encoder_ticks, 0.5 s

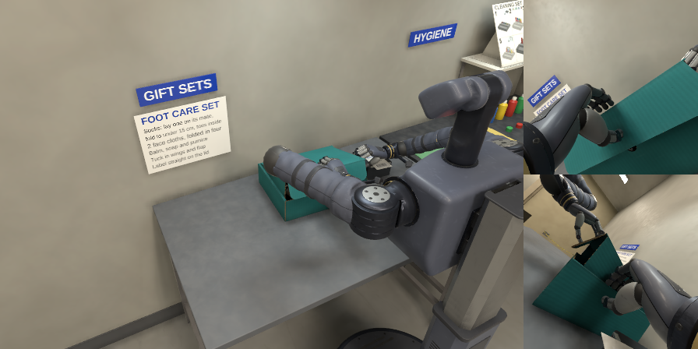R joints 71 38 -118 48 -152 -76 -135, 597 -180 900, 19 77 -60, 4 61 79, 23, tips 15 29 124, 21 67 126, 4 67 126, -12 65 122, -27 67 109. L joints 89 17 -126 121 -6 -100 122, 523 21 977, 70 -5 -71, -71 5 -70, 52, tips 15 -14 124, 21 -80 125, 4 -80 125, -13 -81 122, -27 -82 109. Torso joints 720. Base. Camera -423 731 1809, 74 -33 -58, -43 -90 -3
2860,2476,710,2592,320,1189,514,23,15,29,124,21,67,126,4,67,126,-12,65,122,-27,67,109,3059,2243,617,3428,1977,915,3435,52,15,-14,124,21,-80,125,4,-80,125,-13,-81,122,-27,-82,109,720,0,0,2048

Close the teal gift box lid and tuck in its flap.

2849,2464,709,2574,318,1187,514,7,15,29,125,21,58,124,4,59,124,-12,64,122,-28,67,109,3059,2243,617,3423,1978,920,3436,50,16,-15,124,21,-80,126,4,-80,125,-13,-81,122,-28,-83,109,719,0,0,2048
